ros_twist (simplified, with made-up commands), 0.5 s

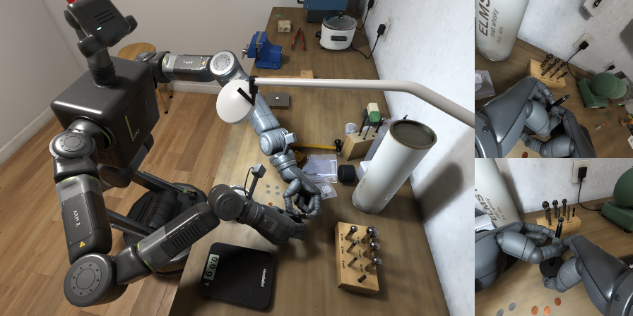R 638 -220 30, 35 54 -77, 84 -55 0, 49, tips 15 13 124, 24 76 125, 6 77 126, -10 43 56, -22 42 51. L 656 -247 85, -8 -94 -34, -97 -1 24, 0, tips 18 -36 106, 19 -55 108, 6 -45 62, -10 -43 56, -22 -42 51. Camera 588 -556 658, -17 64 -75, 98 21 -5

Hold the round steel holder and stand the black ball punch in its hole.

right_twist: {linear: {x: 0.000, y: 0.000, z: 0.000}, angular: {x: 0.00, y: 0.00, z: 0.00}}
right_gripper: {position: 0.034}
right_thumb: {thumb_x: 0.000, thumb_y: 0.000, thumb_z: 0.000}
right_index: {index_x: 0.000, index_y: 0.000, index_z: 0.000}
right_middle: {middle_x: 0.000, middle_y: 0.000, middle_z: 0.000}
right_ring: {ring_x: 0.000, ring_y: 0.000, ring_z: 0.000}
right_little: {little_x: 0.000, little_y: 0.000, little_z: 0.000}
left_twist: {linear: {x: -0.011, y: 0.013, z: 0.007}, angular: {x: -0.24, y: -0.19, z: 0.00}}
left_gripper: {position: 0.000}
left_thumb: {thumb_x: 0.000, thumb_y: 0.000, thumb_z: 0.000}
left_index: {index_x: 0.000, index_y: 0.000, index_z: 0.000}
left_middle: {middle_x: 0.000, middle_y: 0.000, middle_z: 0.000}
left_ring: {ring_x: 0.000, ring_y: 0.000, ring_z: 0.000}
left_little: {little_x: 0.000, little_y: 0.000, little_z: 0.000}
